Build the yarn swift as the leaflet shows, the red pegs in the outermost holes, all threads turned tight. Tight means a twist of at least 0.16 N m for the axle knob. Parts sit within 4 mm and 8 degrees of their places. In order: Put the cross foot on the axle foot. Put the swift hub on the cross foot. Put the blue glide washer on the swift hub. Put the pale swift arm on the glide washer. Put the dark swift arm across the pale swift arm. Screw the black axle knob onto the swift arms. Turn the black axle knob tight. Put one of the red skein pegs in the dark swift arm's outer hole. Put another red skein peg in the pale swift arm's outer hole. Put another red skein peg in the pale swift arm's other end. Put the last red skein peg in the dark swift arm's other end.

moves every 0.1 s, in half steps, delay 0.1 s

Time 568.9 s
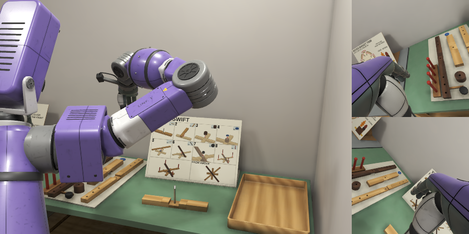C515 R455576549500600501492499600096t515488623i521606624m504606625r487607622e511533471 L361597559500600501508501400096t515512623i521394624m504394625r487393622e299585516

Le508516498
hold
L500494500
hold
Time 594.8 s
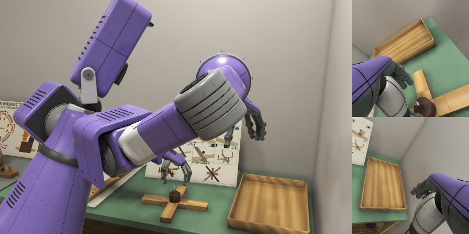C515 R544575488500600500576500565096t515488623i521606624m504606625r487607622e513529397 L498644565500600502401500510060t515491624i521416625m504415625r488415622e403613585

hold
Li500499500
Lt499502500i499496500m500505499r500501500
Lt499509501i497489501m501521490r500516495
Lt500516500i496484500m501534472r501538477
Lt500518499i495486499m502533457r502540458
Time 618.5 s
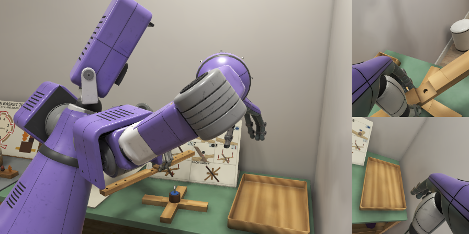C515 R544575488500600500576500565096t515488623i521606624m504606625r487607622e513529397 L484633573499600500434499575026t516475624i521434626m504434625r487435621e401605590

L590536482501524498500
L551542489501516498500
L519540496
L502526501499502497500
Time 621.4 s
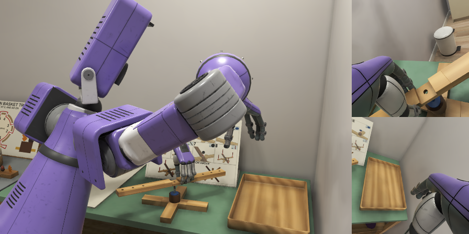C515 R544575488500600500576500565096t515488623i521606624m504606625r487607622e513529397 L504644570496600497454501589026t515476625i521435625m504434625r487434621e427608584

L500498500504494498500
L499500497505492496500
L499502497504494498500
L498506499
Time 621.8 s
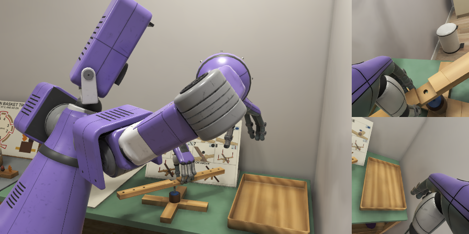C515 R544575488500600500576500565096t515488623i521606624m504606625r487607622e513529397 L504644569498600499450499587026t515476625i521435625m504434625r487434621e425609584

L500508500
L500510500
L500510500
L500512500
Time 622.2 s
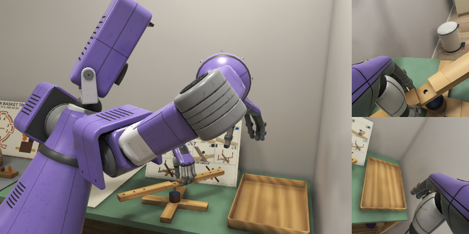C515 R544575488500600500576500565096t515488623i521606624m504606625r487607622e513529397 L504646570497600500450499587026t515476625i521435625m504434625r487434621e425609584

L500510500
L500510500
L500510500
L501510498
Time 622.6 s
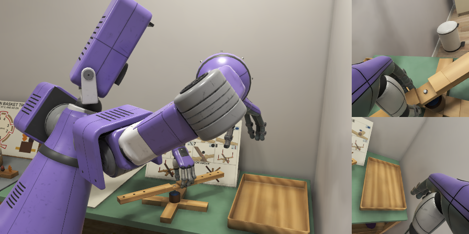C515 R544575488500600500576500565096t515488623i521606624m504606625r487607622e513529397 L504648570497600500450499587026t515476625i521435625m504434625r487434621e424610584

L500512500
L500498500
hold
L500492500
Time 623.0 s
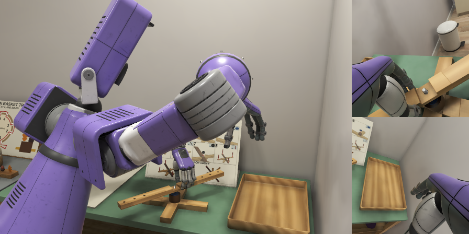C515 R544575488500600500576500565096t515488623i521606624m504606625r487607622e513529397 L504649570497600500450499587026t515476625i521435625m504434625r487435621e425611583

hold
hold
hold
L498502499497500501500
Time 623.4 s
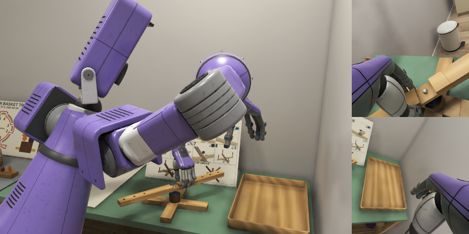C515 R544575488500600500576500565096t515488623i521606624m504606625r487607622e513529397 L504649570497600500450499587026t515476625i521435625m504434625r487435622e425611583

L498506499
L500512500499500502500
L500516500
L500516500
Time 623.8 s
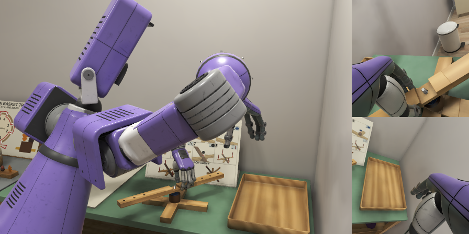C515 R544575488500600500576500565096t515488623i521606624m504606625r487607622e513529397 L504651570497600499450500587026t515476625i521435625m504434625r487434622e425611583

L500512500
L500506500
L500502500
hold
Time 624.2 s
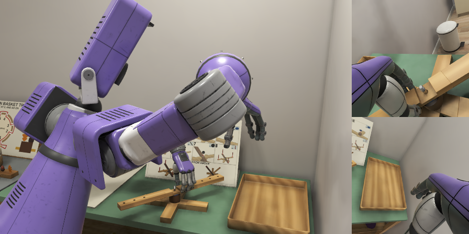C515 R544575488500600500576500565096t515488623i521606624m504606625r487607622e513529397 L504653570497600499450500587026t515476625i521435625m504434625r487434622e425612582

L500500500
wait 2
Lt501484496i499509498m500504499r501502500
Lt500501500i500501500m500501500r500501500
L500498500i500499500m500499500r500499500
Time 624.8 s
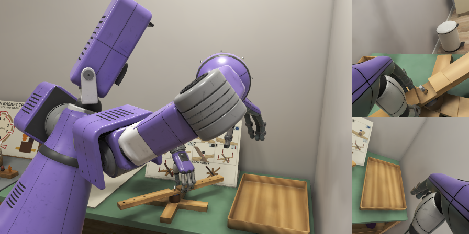C515 R544575488500600500576500565096t515488623i521606624m504606625r487607622e513529397 L504653570497600499450499587026t515476625i521435625m504434625r488434622e425612582

Lt500501500i500498500m500498500r500498500
L500498500t500501500i500498500m500497500r500497500
L500496500t500502500i500497500m500497500r500497500
L500488500t500506500i500493500m500492500r500492500
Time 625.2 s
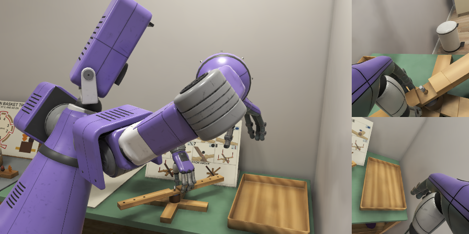C515 R544575488500600500576500565096t515488623i521606624m504606625r487607622e513529397 L504653569497600499450499587031t515479625i521432626m504432626r488432622e425612582

L496478502t500510500i500487500m500488500r500489500
L482454512t500510500i500487500m500487500r500489500
L463436526m500492500r500491500
L433452548500496500500
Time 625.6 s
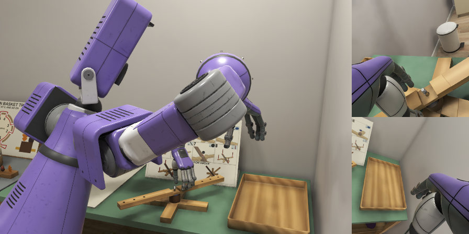C515 R544576488500600500576500565096t515488623i521606624m504606625r487607622e513529397 L502647570497600499450499587052t515487625i521420626m504420626r488421622e424610584

L406480566500492500500t500500499
L392504576500486500500
L388510578500480500500
L390514575500478500500
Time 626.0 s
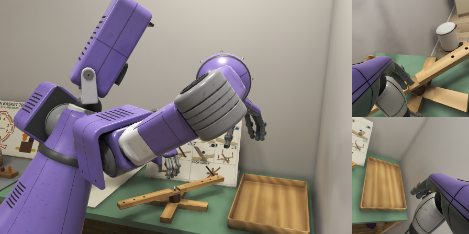C515 R544575488500600500576500565096t515488623i521606624m504606625r487607622e513530397 L485641583498600499445499583058t515490624i521417626m504417626r488416622e406607589

L392512576500478500500e392464501
L389514577500478500500e397456497
L390512575500478500500e406452492
L391512573500478500500
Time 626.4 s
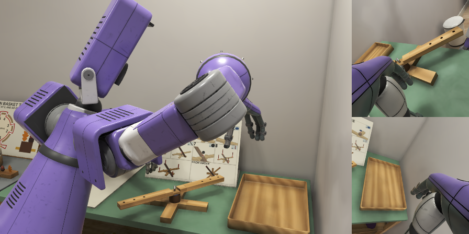C515 R544575488500600500576500565096t515488623i521606624m504606625r487607622e513530397 L464644597498600499434500575058t515489624i521417626m504417626r488416622e383600589

L391512573500478500500
L390512572502478501500
L388510571502478501500
L388510571500478500500
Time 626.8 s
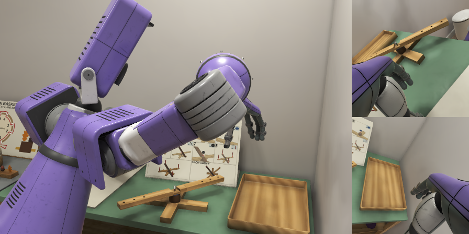C515 R544575488500600500576500565096t515488623i521606624m504606625r487607622e513530397 L438646614499600499421500561058t515489624i521417626m504417626r488416622e367589586

L388510571500478500500
L388510571502478501500
L389512569502478501500
L400516560502480501500
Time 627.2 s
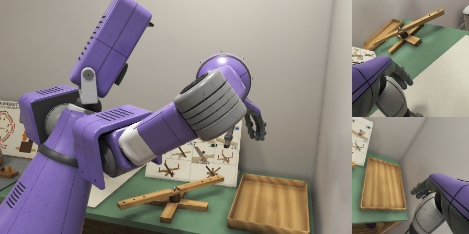C515 R544575488500600500576500565096t515488623i521606624m504606625r487607622e513530397 L415648629500600499412500548058t515489624i521417626m504417626r488416622e361580584

L416520552502484501500e511520502
L441526537502490501500
L466528521502494501500
L485522507
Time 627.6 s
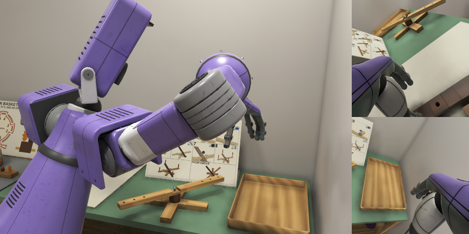C515 R544575488500600500576500565096t515488623i521606624m504606625r487607622e513529397 L397652639501600500407501537058t515490624i521417626m504417626r488416622e362583584

hold
hold
hold
L500512500t500494501i500504500m500505500r500505500
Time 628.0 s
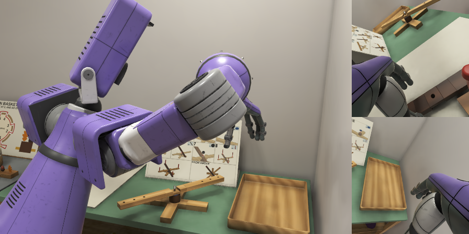C515 R544575488500600500576500565096t515488623i521606624m504606625r487607622e513529397 L395654640500600500407500536058t515490624i521417626m504417626r488416622e363586584

L501524498499498502500
L501536498i500504500m500505500r500505500
L500540500t500496500i500505500m500506500r500505500
L500536500t500496500i500505500m500506500r500505500
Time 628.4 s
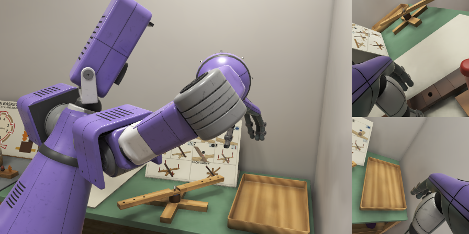C515 R544575488500600500576500565096t515488623i521606624m504606625r487607622e513529397 L395659640499600500406499535048t515484625i521420626m504422626r488421622e365589584

L502526501t500496500i500506500m500506500r500506500
Lt500495500i500506500m500506500r500506500
L500506500t500495500i500506500m500506500r500506500
L500500500t500495500i500506500m500506500r500506500
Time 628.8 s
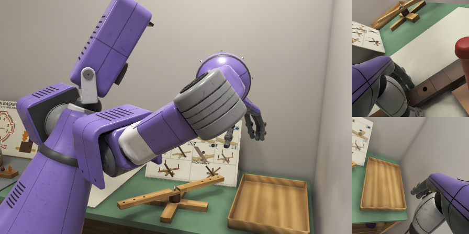C515 R544575488500600500576500565096t515488623i521606624m504606625r487607622e513529397 L395665640499600499406500535036t515480625i521427626m504429626r488428622e368593585

Lt500495500i500507500m500506500r500506500
Lt500499499i500507499m500501499r500506500
Lt500497499i500502499m500502499r500502499
Lt501484496i500506498m500504498r500503499
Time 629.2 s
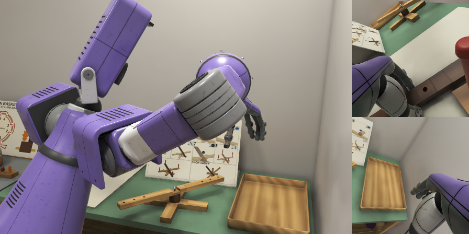C515 R544575488500600500576500565096t515488623i521606624m504606625r487607622e513529397 L395665640499600500407499535029t515478625i521434626m504434626r488434622e368593585

Lt502472492i499511496m500507497r500504499
Lt503466489i499516495m500509497r500504499
Lm500510497r501505498e499490504
Lt503468489r501506498
Lr501505498e500480507
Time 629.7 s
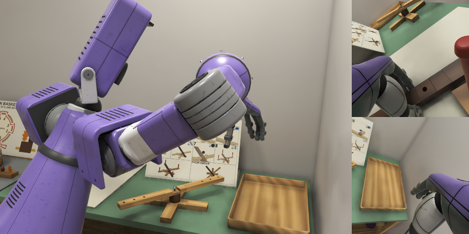C515 R544575488500600500576500565096t515488623i521606624m504606625r487607622e513529397 L395665640499600500407499536026t515476625i521435625m504434625r487434622e368592585

hold
Le502480508
hold
Le503482507
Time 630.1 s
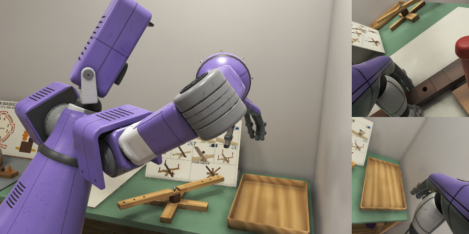C515 R544575488500600500576500565096t515488623i521606624m504606625r487607622e513529397 L395665640499600500407499536026t515476625i521435625m504434625r488434622e368589586

hold
Le504484508
hold
Le504484505
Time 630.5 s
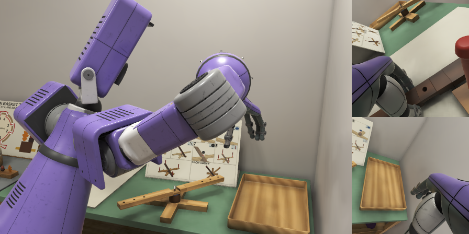C515 R544575488500600500576500565096t515488623i521606624m504606625r487607622e513529397 L395665640499600500407499536026t515476625i521435625m504434625r488434622e369586587

hold
L500500500e505488506
Le507488505
hold
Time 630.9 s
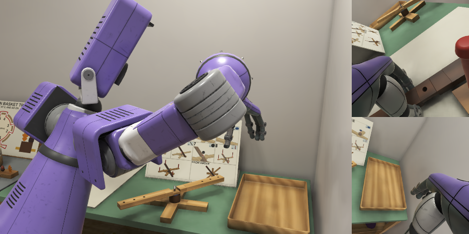C515 R544575488500600500576500565096t515488623i521606624m504606625r487607622e513529397 L395665640499600500407499536026t515476625i521435625m504434625r488434622e370584588

Le505490506
hold
hold
L498500499
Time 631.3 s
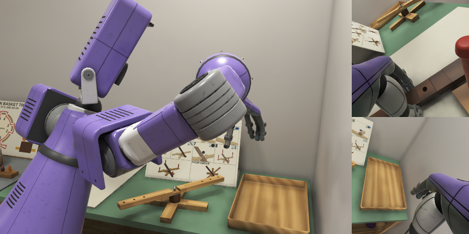C515 R544576488500600500576500565096t515488623i521606624m504606625r487607622e513529397 L395665640499600500407499536026t515476625i521435625m504434626r488434622e371582589

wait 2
Lm501510496r500504499
L500496500
L500486500
L508468496
